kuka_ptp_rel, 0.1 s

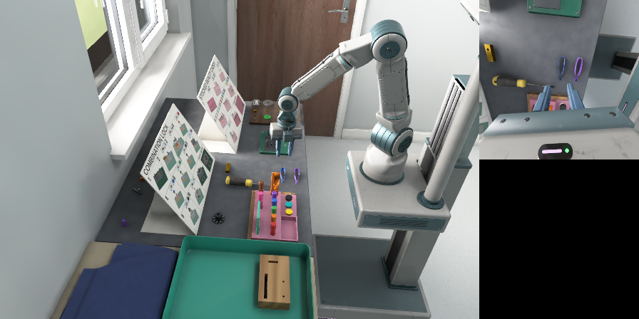R joints -37 13 -40 127 13 43 69, 435 10 131, 1 0 -100, -98 -18 -1, 32. Torso joints 470. Base. Camera 492 1189 1005, 7 -79 -61, -100 -9 0

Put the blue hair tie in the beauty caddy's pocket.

PTP_REL {A1 1.33, A2 1.51, A3 0.50, A4 0.86, A5 2.23, A6 -1.86, A7 -0.26}
